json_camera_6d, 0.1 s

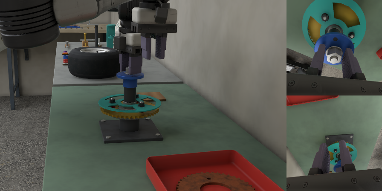R 23 -100 914, -2 96 26, -95 6 -29, 23. L -37 -79 1118, -3 96 26, 56 23 -79, 36. Base. Camera 418, 3 -96 -27
{"right": {"position": [0.023, -0.100, 0.914], "rotation": [0.296, 0.258, -0.920, -0.955, 0.055, -0.292], "gripper": 0.023}, "left": {"position": [-0.037, -0.079, 1.118], "rotation": [0.826, -0.127, 0.549, 0.563, 0.233, -0.793], "gripper": 0.036}, "base": [0.000, 0.000, 0.000]}

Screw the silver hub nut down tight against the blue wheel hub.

{"right": {"position": [0.023, -0.100, 0.914], "rotation": [0.296, 0.258, -0.920, -0.955, 0.055, -0.292], "gripper": 0.023}, "left": {"position": [-0.036, -0.079, 1.118], "rotation": [0.803, -0.136, 0.580, 0.595, 0.228, -0.771], "gripper": 0.015}, "base": [0.000, 0.000, 0.000]}
